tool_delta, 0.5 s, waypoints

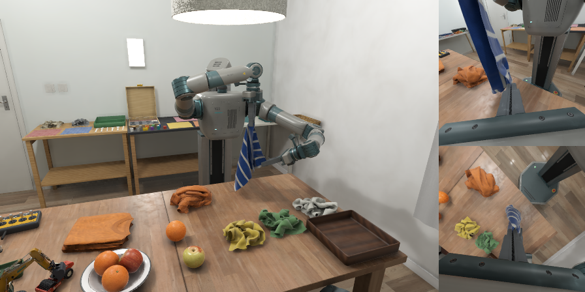R 162 319 1313, 0 100 0, 57 0 82, 2. L 241 540 1325, -75 48 46, 51 -2 86, 2. Base. Camera 712, 0 32 95, 100 0 0

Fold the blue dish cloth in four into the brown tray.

R504482504500500541498 L505514470514484491498 B500500500
